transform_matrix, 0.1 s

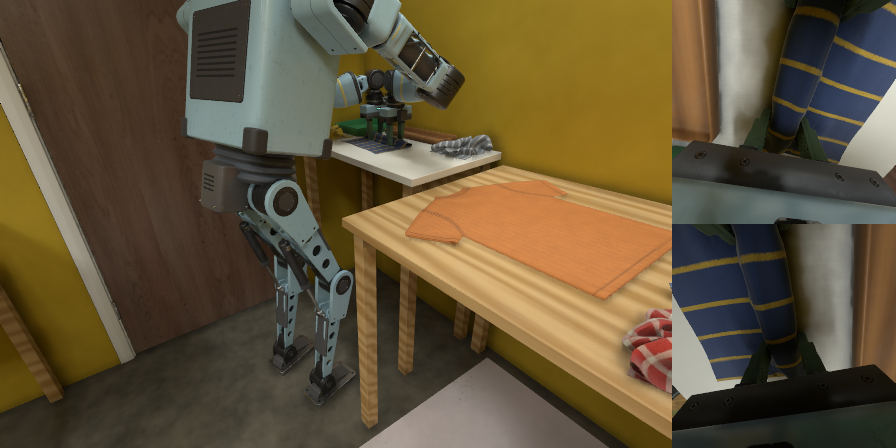R 476 -58 816, 0 1 -100, 97 -26 0, 38. L 511 61 816, 0 0 -100, -96 26 0, 37. Base. Camera -597 -796 1127, 63 63 -44, 69 -73 -6
right matrix: 0.258 0.966 -0.001 0.476 0.966 -0.258 0.006 -0.058 0.006 -0.003 -1.000 0.816; gripper: 0.038
left matrix: -0.262 -0.965 -0.001 0.511 -0.965 0.262 -0.001 0.061 0.001 0.001 -1.000 0.816; gripper: 0.037
base: 0.000 0.000 0.000

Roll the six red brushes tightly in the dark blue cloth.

right matrix: 0.257 0.966 -0.001 0.478 0.966 -0.257 0.007 -0.059 0.006 -0.003 -1.000 0.816; gripper: 0.036
left matrix: -0.263 -0.965 -0.002 0.513 -0.965 0.263 -0.001 0.060 0.002 0.002 -1.000 0.816; gripper: 0.035
